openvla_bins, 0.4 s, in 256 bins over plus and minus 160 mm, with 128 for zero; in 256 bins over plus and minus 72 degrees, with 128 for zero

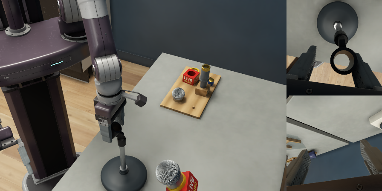R -335 208 817, 38 92 -1, 85 -35 39, 94. L -88 100 973, 1 76 65, -41 60 -69, 66. Base. Camera 921, 0 -75 -66

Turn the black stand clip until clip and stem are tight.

128 128 128 128 128 128 255 160 100 161 127 126 126 179 128 128 128
